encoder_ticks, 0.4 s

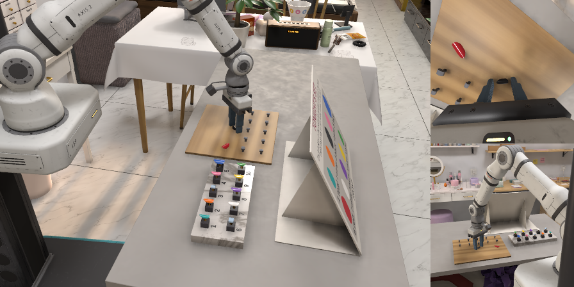R joints -24 52 94 0 34 -7, 587 230 21, 0 0 -100, -51 86 0, 38. Torso joints 543. Base. Camera 606 -848 699, -6 82 -57, 100 9 1
1779,2636,3123,2047,2431,1970,38,543,0,0,2048

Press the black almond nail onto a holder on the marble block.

1779,2637,3122,2047,2432,1970,17,543,0,0,2048
